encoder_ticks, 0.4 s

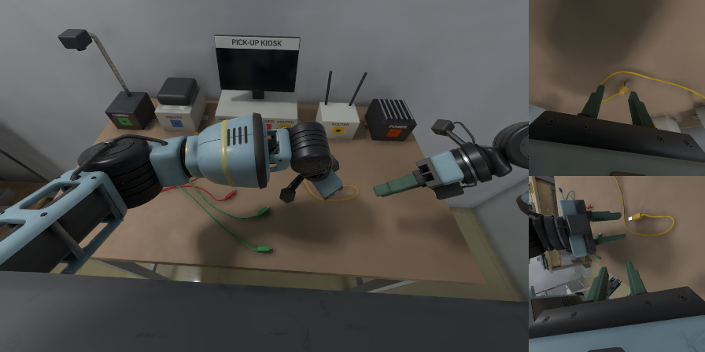R joints 53 59 -22 117 104 -80 -163, 423 -231 144, 0 71 -70, 37 -65 -66, 32. L joints 96 4 -85 89 58 -71 25, 484 -134 57, 22 -36 -91, 87 50 1, 44. Torso joints 403. Base. Head 3 55. Camera 187 4 517, 57 3 -82, 5 -100 0
2653,2721,1794,3380,3226,1142,194,32,3141,2089,1085,3060,2711,1242,2332,44,403,0,0,2048,2083,2675

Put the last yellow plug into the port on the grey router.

2654,2721,1794,3380,3226,1142,195,32,3142,2089,1074,2990,2774,1295,2186,20,403,0,0,2048,2083,2675
